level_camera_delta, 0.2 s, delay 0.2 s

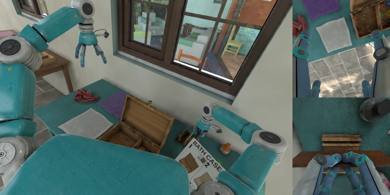R 396 694 566, 0 100 1, -100 0 -4, 5, tips 0 -9 123, 10 0 122, 0 10 123, -10 0 123. L -243 305 666, 0 100 0, 98 0 -20, 126, tips 0 73 123, 73 0 123, 0 -73 123, -73 0 123. Base. Camera 811, 6 61 79, 100 -10 0

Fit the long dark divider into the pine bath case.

R497426498499500501495t500515491i480499487m500478485r521499487 L500500500 B500500500
